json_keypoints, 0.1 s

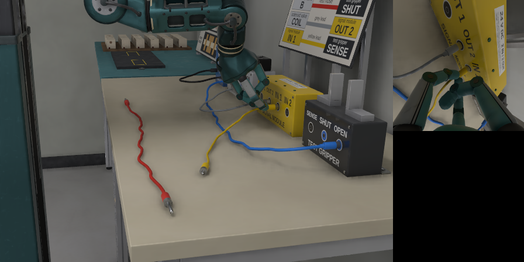R 469 -24 878, 58 -7 -81, 48 -77 41, 11, tips 0 -7 148, -19 -11 99, -11 6 150. Base. Camera 63 -1067 1145, 21 93 -29, 98 -22 1
{"arm": {"points": [399.5, -15.3, 975.2, 461.7, -11.7, 871.5, 476.6, -35.6, 884.2], "thumb": [0.0, -6.7, 147.7], "index": [-18.7, -10.8, 99.0], "middle": [-11.2, 6.5, 150.2]}, "base": [0.0, 0.0, 0.000]}

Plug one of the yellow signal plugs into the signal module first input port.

{"arm": {"points": [396.1, -15.1, 975.3, 460.8, -15.9, 873.7, 470.4, -31.3, 881.9], "thumb": [0.0, 2.8, 141.7], "index": [-18.5, -11.2, 99.5], "middle": [-0.8, 0.3, 144.5]}}
